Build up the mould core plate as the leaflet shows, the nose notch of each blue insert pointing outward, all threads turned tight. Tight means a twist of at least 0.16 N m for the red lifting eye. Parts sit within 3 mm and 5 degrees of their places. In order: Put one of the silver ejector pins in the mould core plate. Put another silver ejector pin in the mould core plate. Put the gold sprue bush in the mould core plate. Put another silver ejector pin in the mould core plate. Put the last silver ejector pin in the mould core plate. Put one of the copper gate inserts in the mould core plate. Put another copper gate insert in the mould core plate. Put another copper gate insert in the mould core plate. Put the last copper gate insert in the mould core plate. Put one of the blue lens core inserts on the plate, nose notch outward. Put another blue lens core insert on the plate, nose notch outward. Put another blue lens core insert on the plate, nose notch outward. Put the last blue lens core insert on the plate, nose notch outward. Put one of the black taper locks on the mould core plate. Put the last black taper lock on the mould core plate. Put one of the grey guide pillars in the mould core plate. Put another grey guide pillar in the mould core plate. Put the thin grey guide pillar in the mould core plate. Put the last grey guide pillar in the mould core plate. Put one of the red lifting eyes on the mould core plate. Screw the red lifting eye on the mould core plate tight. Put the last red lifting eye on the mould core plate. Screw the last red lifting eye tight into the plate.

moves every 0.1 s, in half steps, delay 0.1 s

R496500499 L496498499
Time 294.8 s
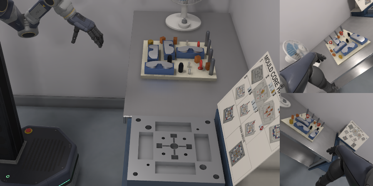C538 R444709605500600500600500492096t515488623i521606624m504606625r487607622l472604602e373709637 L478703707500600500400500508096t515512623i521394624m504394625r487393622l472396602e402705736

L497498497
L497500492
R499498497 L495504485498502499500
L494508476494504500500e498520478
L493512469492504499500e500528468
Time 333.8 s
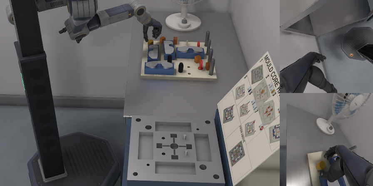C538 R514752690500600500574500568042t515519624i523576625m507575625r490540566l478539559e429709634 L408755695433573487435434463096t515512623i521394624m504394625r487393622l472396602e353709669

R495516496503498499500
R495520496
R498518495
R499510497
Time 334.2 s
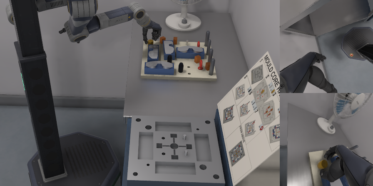C538 R514756690500600501573499568042t515519624i523576625m507575625r490540566l478539559e429711633 L408755695433573487435434463096t515512623i521394624m504394625r487393622l472396602e353709669

hold
hold
Rt500504500i500496500m500496500
Rt500505500i500495500
Ri500495500m500495500
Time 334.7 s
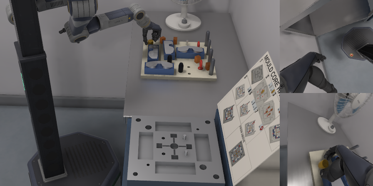C538 R514757690500600501573499568038t515520624i523574625m507573625r490540566l478539559e429711632 L408755695433573487435434463096t515512623i521394624m504394625r487393622l472396602e353709669

Rt500504500i500495500m500495500
Rt500503500i500495500
Rt500503500i500495500m500496500
Rt500504500i500497500m500495500
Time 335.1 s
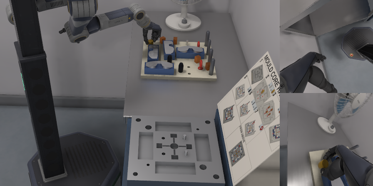C538 R514757690500600501573499568028t515525624i524568626m507568625r490540566l478539559e429711632 L408755695433573487435434463096t515512623i521394624m504394625r487393622l472396602e353709669

Rt500504500i500501500m500495500
R499500497t500502500i500498500m500499500
Rt501508498i499494498m499497498r500501498l501500499
Rt501512497i499492498m499495497r500500497l501501497
Rt501511497i499494498
R499496497t501512497i499493498m500494498r500500497
R499482497r500500497l501500498
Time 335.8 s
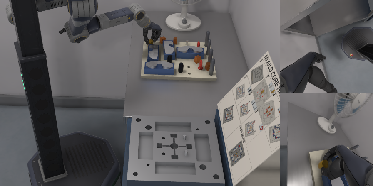C538 R514757690500600501573500568023t515527624i523566625m506565625r490540563l479540556e429711632 L408755695433573487435434463096t515512623i521394624m504394625r487393622l472396602e353709669

R500464496t501512497l500500498
R504442489500502500500t501514496i499492498m500493498r500500497l500500498
R509428478500506500500t501515496i499491498l500500498e497478523
R521428452500514500500t501517495m500492497r500501497l500501498e498480521
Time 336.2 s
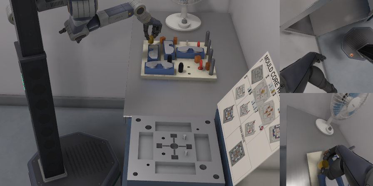C538 R515748689500600501574500568023t515527624i523565625m506565625r490540560l479540554e429710634 L408755695433573487435434463096t515512623i521394624m504394625r487393622l472396602e353709669

R532438427500522500500l500501498e505488515
R539458408500526500500r500501498l500501498e510496508
R542476401500528500500e512502503
R539488397500528500500e516506498
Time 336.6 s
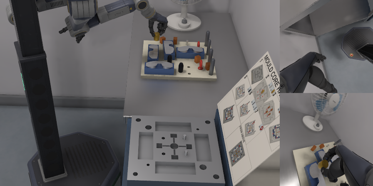C538 R522736672500600501584499554023t515528624i524565625m506565625r490541557l478541552e430707637 L408755695433573487435434463096t515512623i521394624m504394625r487393622l472396602e353709669

R537494396500530500500r500501499l500501499e519506497
R535496396498530499500e520506497
R532496394498530499500e522506498
R528498393500530500500r499502499e524506499
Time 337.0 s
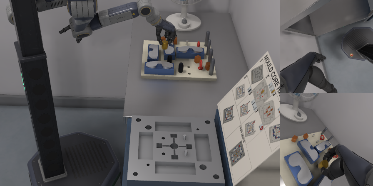C538 R531735649500600500594499533023t515528624i524565625m506565625r490542556l478542551e433708636 L408755695433573487435434463096t515512623i521394624m504394625r487393622l472396602e353709669

R528498393500530500500e529506499
R526498392500530500500e533506498
R522500390500530500500e535504499
R518500391500530500500e538504498
